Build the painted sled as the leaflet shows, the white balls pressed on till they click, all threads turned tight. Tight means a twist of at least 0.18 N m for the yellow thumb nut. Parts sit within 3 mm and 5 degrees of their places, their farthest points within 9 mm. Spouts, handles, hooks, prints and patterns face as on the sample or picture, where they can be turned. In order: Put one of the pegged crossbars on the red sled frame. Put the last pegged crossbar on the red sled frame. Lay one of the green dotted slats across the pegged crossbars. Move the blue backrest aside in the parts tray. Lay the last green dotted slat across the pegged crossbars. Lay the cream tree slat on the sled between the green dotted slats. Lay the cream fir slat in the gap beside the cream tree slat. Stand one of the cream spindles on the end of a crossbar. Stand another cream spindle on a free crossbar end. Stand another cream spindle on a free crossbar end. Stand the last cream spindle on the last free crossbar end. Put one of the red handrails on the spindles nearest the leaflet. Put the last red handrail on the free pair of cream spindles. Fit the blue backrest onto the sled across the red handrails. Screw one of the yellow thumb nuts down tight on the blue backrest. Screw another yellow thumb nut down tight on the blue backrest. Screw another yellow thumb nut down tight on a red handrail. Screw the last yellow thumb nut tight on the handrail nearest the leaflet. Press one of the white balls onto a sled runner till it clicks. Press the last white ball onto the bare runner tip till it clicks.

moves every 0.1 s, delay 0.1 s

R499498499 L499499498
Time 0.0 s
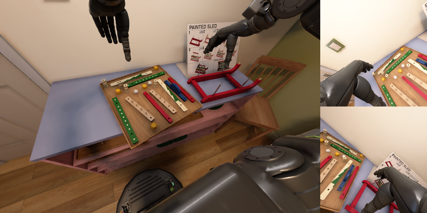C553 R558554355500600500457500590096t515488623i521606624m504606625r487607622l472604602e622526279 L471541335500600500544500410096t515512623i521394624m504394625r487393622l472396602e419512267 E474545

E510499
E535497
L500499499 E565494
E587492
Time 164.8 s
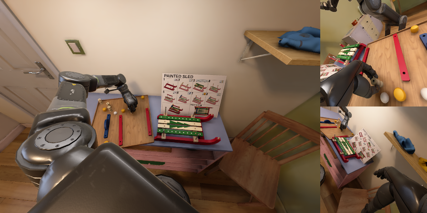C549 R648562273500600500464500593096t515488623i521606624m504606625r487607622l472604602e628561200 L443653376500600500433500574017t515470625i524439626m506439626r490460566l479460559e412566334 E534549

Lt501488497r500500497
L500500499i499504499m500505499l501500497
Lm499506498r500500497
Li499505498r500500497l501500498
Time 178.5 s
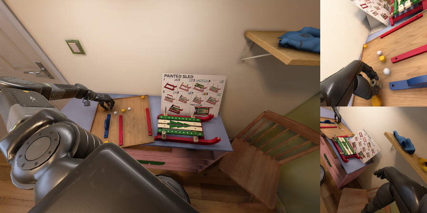C549 R648562273500600500464500593096t515488623i521606624m504606625r487607622l472604602e629561200 L402652380499600500415499447014t515470624i524444625m506439625r490460566l479461559e387556310 E534549

Li499504499m500505498r500500497
Lr500500497l501499498
L502497499m500506498l500500498
L505489498r500500497l500500498
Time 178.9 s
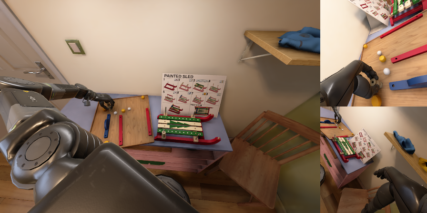C549 R648562273500600500464500593096t515488623i521606624m504606625r487607622l472604602e629561200 L402652380499600500415499447013t515469624i524443625m506438626r490460562l479461556e386556310 E534549

L510481496r500500497l500500498
L522476490500502500500i499504498l500499498
L535476484500504500500t500490497m500506497r500499498l500499498
L547478479500505500500r500499498l500499498
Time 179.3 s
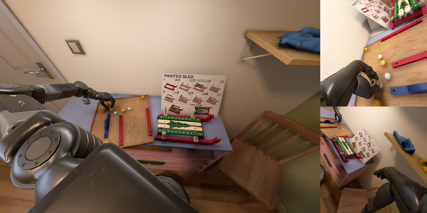C549 R648562273500600500464500593096t515488623i521606624m504606625r487607622l472604602e629561200 L406646378499600500414499448013t515469624i524444625m506439626r490460559l479460553e383557303 E534549

L554481477500506500500
L558485475500507499500r499499499l500499499
L559487475500507499500
L560488474500507499500t501489497r499499499
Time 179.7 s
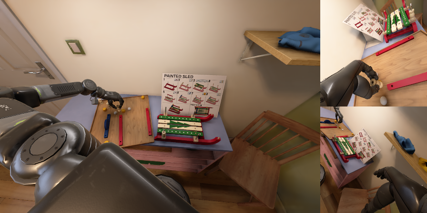C549 R648562273500600500464500593096t515488623i521606624m504606625r487607622l472604602e629561201 L427638369499600500410500456013t515469624i523444625m506439625r490459557l478459551e380554298 E534549

L559488474500508499500m500507497r500498499
L559488474500508499500i499504499
L559488474500508500500
L559488474500508500500m499507497
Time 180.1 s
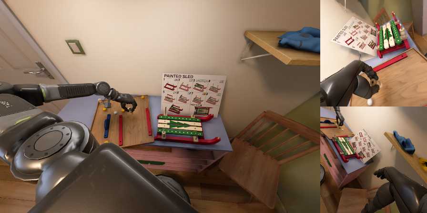C549 R648562273500600500464500593096t515488623i521606624m504606625r487607622l472604602e629561201 L452634359500600501406501466013t515469624i523444625m507439625r490457556l478458551e381552301 E534549

L559488475500508499500
L559488475500508499500
L559488475500508499500
L558488475500508499500
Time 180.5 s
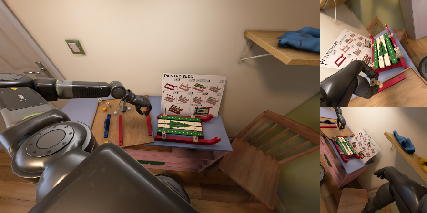C549 R648562273500600500464500593096t515488623i521606624m504606625r487607622l472604602e629561201 L477629348500600501403501477013t515469624i523444625m506439625r490457556l478458551e387553312 E534549

L558488474500508499500e535504538
L558488474500508500500e541503539
L558488475501508500500e548500539
L558488475500508499500e553503535
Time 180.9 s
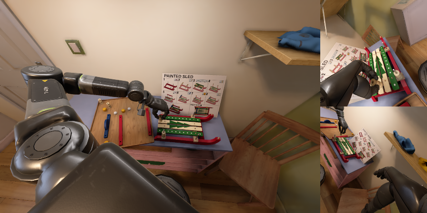C549 R648562273500600500464500593096t515488623i521606624m504606625r487607622l472604602e628561200 L501624338501600502401501489013t515469624i523444625m506439625r490457556l478458551e402555328 E534549

L558487474500507499500e557501532
L557489474500507499500e560501527
L556489475500507499500
L555489476500506499500
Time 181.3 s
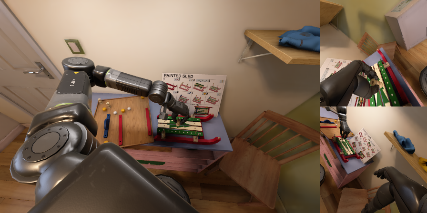C549 R648562273500600500464500593096t515488623i521606624m504606625r487607622l472604602e628561201 L525619327501600502400501500013t515469624i523444625m506439625r490457556l478458551e425556342 E534549

L549493477500505500500
L539497481t500489497
L526502487501502499500
L513506494
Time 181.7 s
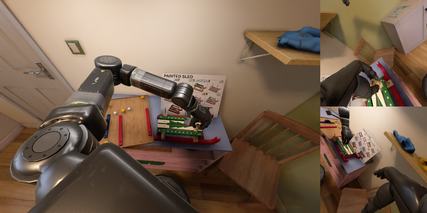C549 R648563273500600500464500593096t515488623i521606624m504606625r487607622l472604602e628561200 L546617318501600501400501507013t515469624i523444625m506439625r490457556l478458551e448557347 E534549

L503507498
L498506500
L498503500
hold
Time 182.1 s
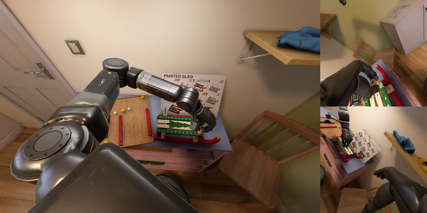C549 R648562273500600500464500593096t515488623i521606624m504606625r487607622l472604602e628561200 L550620316502600502400502508013t514469624i523444625m506439625r490457556l478458551e452560347 E534549

hold
hold
hold
hold
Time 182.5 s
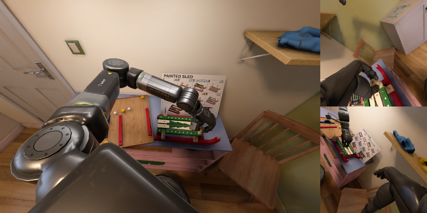C549 R648562273500600500464500593096t515488623i521606624m504606625r487607622l472604602e628561200 L550620317502600502400502508013t514469624i523444625m506439625r490457556l478458551e452560347 E534549

hold
L497499500
L496499500
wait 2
Lt499489497m500508497
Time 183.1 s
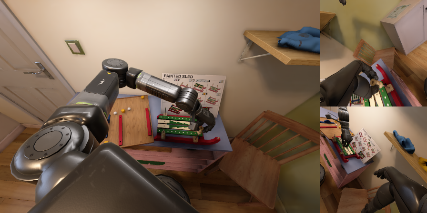C549 R648562273500600500464500593096t515488623i521606624m504606625r487607622l472604602e628561200 L549620317502600502400502508013t514469624i523444625m506439625r490457556l478458551e452560347 E534549

hold
hold
L499501499
L499503498499501501500
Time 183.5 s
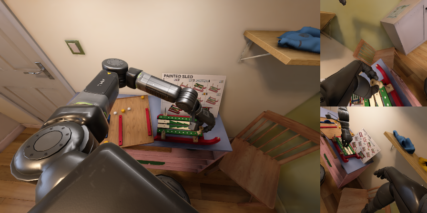C549 R648562273500600500464500593096t515488623i521606624m504606625r487607622l472604602e628561200 L549620317502600502400502508013t513469624i523444625m507439625r490457556l478458551e452560347 E534549

L499503498
L499502499
L499502500
L498502500
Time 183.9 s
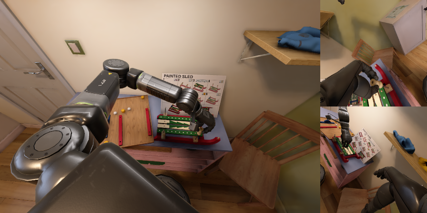C549 R648562273500600500464500593096t515488623i521606624m504606625r487607622l472604602e628561200 L549622316501600501400501509013t513469624i523444625m507439625r490457556l478458551e452560347 E534549

L498502500
L498502500t501489497i500503499m499509496
L499504500
L499505499e502500500
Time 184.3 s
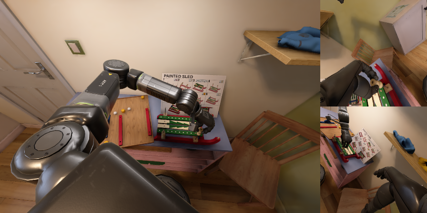C549 R648562273500600500464500593096t515488623i521606624m504606625r487607622l472604602e628561200 L549623316501600501400501509013t513469624i523444625m506439625r490457556l478458551e452561347 E534549

L499504499
Lt501490497m500508496
Lt501493498i500501499m500506497
hold
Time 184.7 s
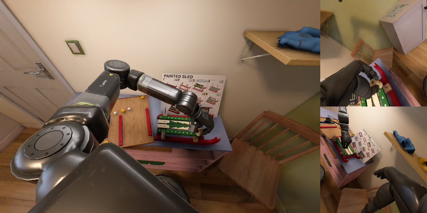C549 R648563273500600500464500593096t515488623i521606624m504606625r487607622l472604602e628561200 L549625316501600501400501509012t514469624i524444625m506439625r490457556l478458551e453561347 E534549

Lt500492498
L498502500i499501500
L498510500
L499519500
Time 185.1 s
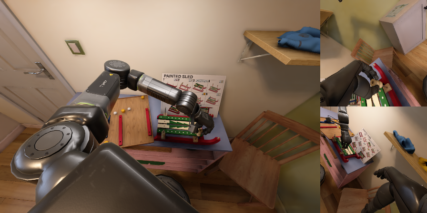C549 R648562273500600500464500593096t515488623i521606624m504606625r487607622l472604602e628561200 L549625316501600501400501509013t514469624i524444625m506439625r490457556l478458551e453562347 E534549

L499526500
L499528500
L498524499
L498517499
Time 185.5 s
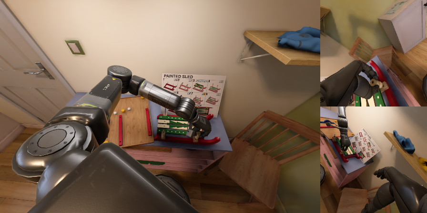C549 R648563273500600500464500593096t515488623i521606624m504606625r487607622l472604602e628561200 L549635316501600501400501509013t514469624i523443625m506439625r490457556l478458551e453568346 E534549

L498508500
hold
L499499500
hold
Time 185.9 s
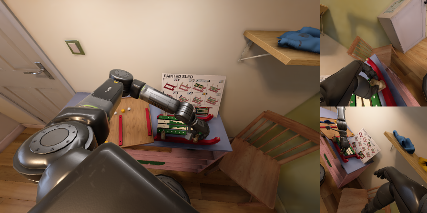C549 R648562273500600500464500593096t515488623i521606624m504606625r487607622l472604602e628561200 L549640316501600501400501509013t514469624i524443625m506439625r490457556l478458551e453571345 E534549

hold
hold
Lt500495499m500504499
L499498500t500499500i500501500m500501500
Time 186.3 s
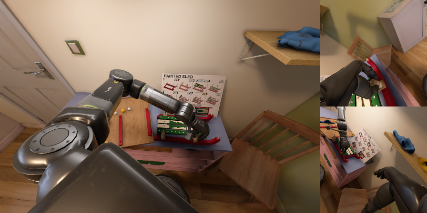C549 R648562273500600500464500593096t515488623i521606624m504606625r487607622l472604602e628561200 L549640316501600501400501509013t514469624i524443625m506439625r490457556l478458551e454571345 E534549

L499497500t500501500i500499500m500499500
Lt500501500i500498500m500499500
Lt500502500i500497500m500498500
Lt500502500i500497500m500497500
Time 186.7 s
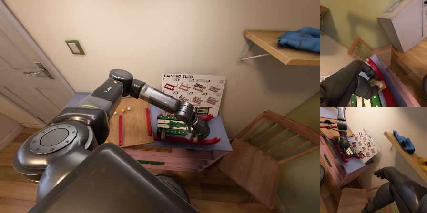C549 R648562273500600500464500593096t515488623i521606624m504606625r487607622l472604602e628561200 L550639316501600501400501509017t514471625i524442625m506437625r490457556l478458551e454570345 E534549

Lt500505500i500491500m500494500r500501502l500501501
Lt501503500i500491500m500496500r500500504l500500503
Lr500501503l500501503
L498497500m500499500r500502506l501502506
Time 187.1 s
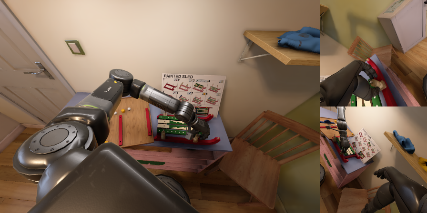C549 R648562273500600500464500593096t515488623i521606624m504606625r487607622l472604602e628561200 L550639316501600501400501509027t514475625i524433625m506432625r490458559l478459553e454570345 E534549

L498488500r500502505
L497477500r500501505l500500503e498485503
L490467504500497500500r500500502l500500502e489479504
L479465509500494500500r500500502e475478503
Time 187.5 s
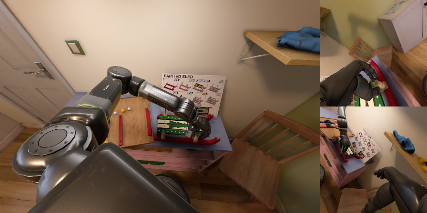C549 R648562273500600500464500593096t515488623i521606624m504606625r487607622l472604602e628561200 L549633316501600501400501509029t515475625i524432625m506431625r490460564l478460558e453568346 E534549

L462477517500490500500
L447491524499487500500
L440501528499485500500
L440504528500483500500
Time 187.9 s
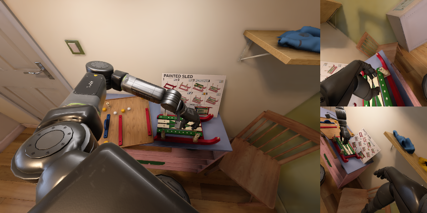C549 R647562273500600500464500593096t515488623i521606624m504606625r487607622l472604602e628561200 L532625324501600501400501493029t515475625i524432625m506431625r490460566l478461559e436561345 E534549

L441505528500482501500
L442504528500482501500e444490472
L441504528500481500500
L442504527500480500500
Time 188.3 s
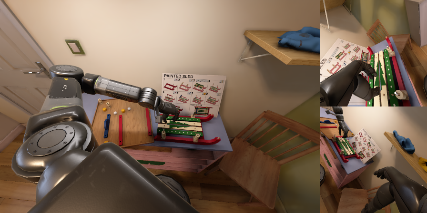C549 R648562273500600500464500593096t515488623i521606624m504606625r487607622l472604602e628561200 L508627336501600501405501468029t515475625i524432625m506431625r490460566l478461559e411560334 E534549

L440505527500479501500
L441504528500479501500
L441504529500479500500
L442505528500479500500
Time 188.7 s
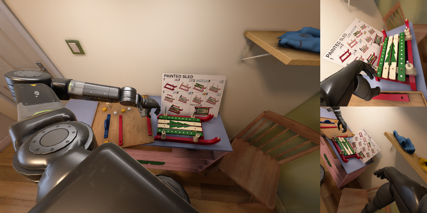C549 R648562273500600500464500593096t515488623i521606624m504606625r487607622l472604602e629561200 L483630348500600501419501441029t515475625i524432625m506431625r490460566l478461559e393556319 E534549

L441505528500479501500
L442504528500479501500e481493472
L442504529500479500500e486495474
L442504528500479500500e489496478
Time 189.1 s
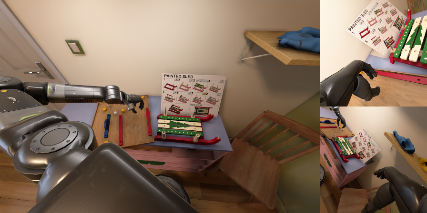C549 R648562273500600500464500593096t515488623i521606624m504606625r487607622l472604602e629561201 L459632360500600501441501419029t515475625i524432625m506431625r490460566l478461559e383551305 E534549

L442505528499479500500
L442504528500480500500
L442504528500481500500
L442504528500482501500
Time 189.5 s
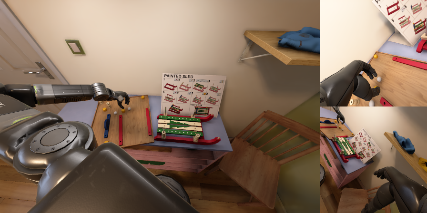C549 R648562273500600500464500593096t515488623i521606624m504606625r487607622l472604602e629561201 L434634371501600500467500405029t515475625i524432625m506431625r490460566l478461559e379549297 E534549

L442504529500483501500e499501498
L442504528500483500500
L446504527500485500500
L451505524500487501500
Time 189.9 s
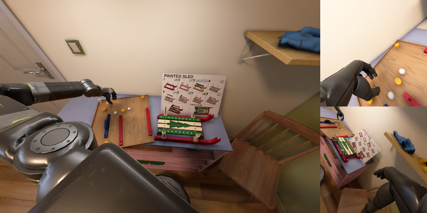C549 R648562273500600500464500593096t515488623i521606624m504606625r487607622l472604602e629561201 L410636383501600500492500400029t515475625i524432625m506431625r490460566l478461559e379549296 E534549

L463508519501491501500
L476511512501495501500
L488511505
L497509502500499500500
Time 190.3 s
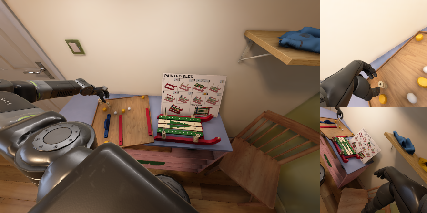C549 R648562273500600500464500593096t515488623i521606624m504606625r487607622l472604602e629561200 L396640389500600500503500400029t515475625i524432625m506431625r490460566l478461559e381549300 E534549

L500505500
L501503499
hold
hold
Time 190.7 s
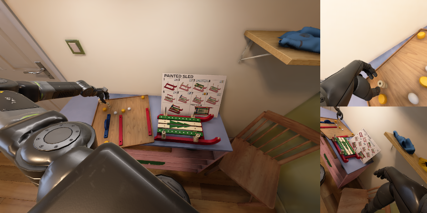C549 R648562273500600500464500593096t515488623i521606624m504606625r487607622l472604602e629561200 L395642390500600500504500400029t515475625i524432625m506431625r490460566l478461559e382550302 E534549

hold
hold
L501499500
L503499500
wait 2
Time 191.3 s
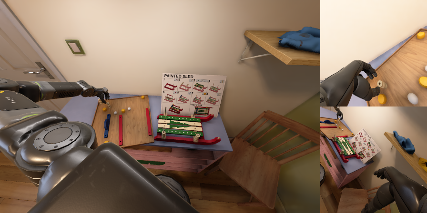C549 R648562273500600500464500593096t515488623i521606624m504606625r487607622l472604602e629561201 L396643390500600500504500400029t515475625i524432625m506431625r490460566l478461559e382550302 E534549

hold
L501503500
L501508500
L501512500
L501514500
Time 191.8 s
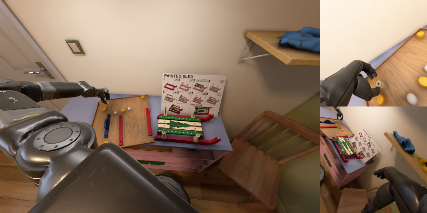C549 R648562273500600500464500593096t515488623i521606624m504606625r487607622l472604602e629561201 L396644390500600500504500400029t515475625i524432625m506431625r490460566l478461559e382550303 E534549

L501514500
L501513500500501500500
L500511500
L500508500
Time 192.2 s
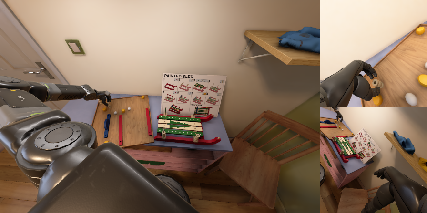C549 R648562273500600500464500593096t515488623i521606624m504606625r487607622l472604602e629561200 L396650390500600500503500400029t515475625i524432625m506431625r490460566l478461559e384552307 E534549

L500504499
hold
hold
hold
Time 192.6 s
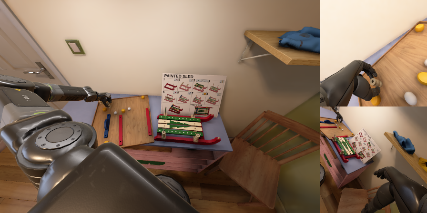C549 R648562273500600500464500593096t515488623i521606624m504606625r487607622l472604602e629561200 L396653390500600500503500400029t515475625i524432625m506431625r490460566l478461559e385553308 E534549

L500499500t500496500i500502500m500503500
Lt500494500i500505500m500505500
Lm500505500
Lt500495500i500505500m500505500
L501498500t500495500i500505500m500505500
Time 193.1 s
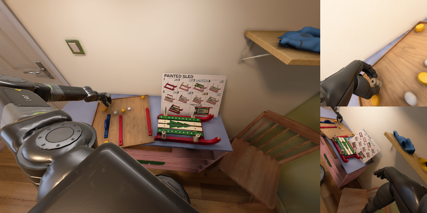C549 R648562273500600500464500593096t515488623i521606624m504606625r487607622l472604602e629561200 L396653390500600500503500400020t515470625i524436625m506436625r490460566l478461559e385553308 E534549

Lt500500499i500505500m500501500
Lt500500499i500505500
Lt500497499i500501500m500502499
Lt501491498i500501499m500505498r500500499
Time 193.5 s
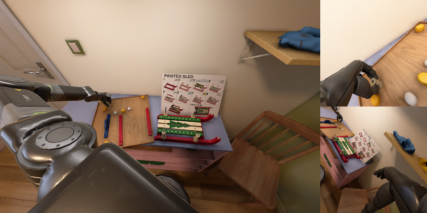C549 R648562273500600500464500593096t515488623i521606624m504606625r487607622l472604602e629561200 L396653390500600500503500400017t515470624i524440626m506437626r490460566l478461559e385553308 E534549

Lt501490498r500500497l501500497
L500500500t501490498i499503499
Li499504499m500505498r500500497
L501500499r500500497l501499498
